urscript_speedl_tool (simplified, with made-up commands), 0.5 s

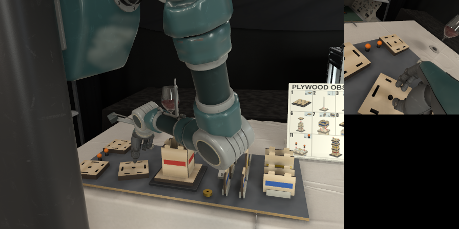R -150 423 909, -21 98 4, -8 -6 100, 21, tips 15 29 125, 24 65 125, 6 64 125, -10 40 66, -22 39 60. Base. Camera 498, -1 29 96, 100 5 0

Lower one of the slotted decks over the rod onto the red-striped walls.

speedl(in_tool([-0.002, -0.001, 0.010, 0.00, 0.01, -0.02]), a=5)
rq_move(194)
set_thumb([0.000, -0.004, 0.000])
set_index([0.000, 0.006, 0.000])
set_middle([0.000, 0.002, 0.000])
set_ring([0.000, 0.000, 0.000])
set_little([0.000, 0.000, 0.000])
set_base([0.000, 0.000, 0.000])
